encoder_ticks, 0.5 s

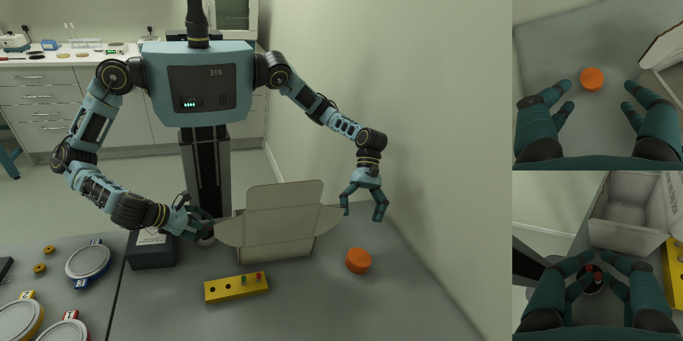R joints 17 39 -37 106 89 -71 22, 376 -50 880, -15 78 -61, 98 19 0, 7, tips 19 -12 131, 19 11 131, -19 12 131, -19 -12 131. L joints -17 49 20 110 73 -60 60, 487 381 930, 62 -34 -70, -49 -87 -1, 71, tips 19 44 131, 19 -44 131, -19 -44 131, -19 44 131. Torso joints 730. Base. Camera 900 -66 1469, -76 24 -60, 27 96 4
2244,2497,1627,3256,3061,1237,2293,7,19,-12,131,19,11,131,-19,12,131,-19,-12,131,1857,2605,2273,3301,2882,1362,2728,71,19,44,131,19,-44,131,-19,-44,131,-19,44,131,730,0,0,2048

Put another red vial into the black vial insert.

2236,2488,1620,3232,3055,1247,2269,7,19,-11,131,19,11,131,-19,2,127,-19,-2,127,1857,2605,2273,3301,2882,1362,2728,71,19,44,131,19,-45,131,-19,-43,131,-19,44,131,730,0,0,2048
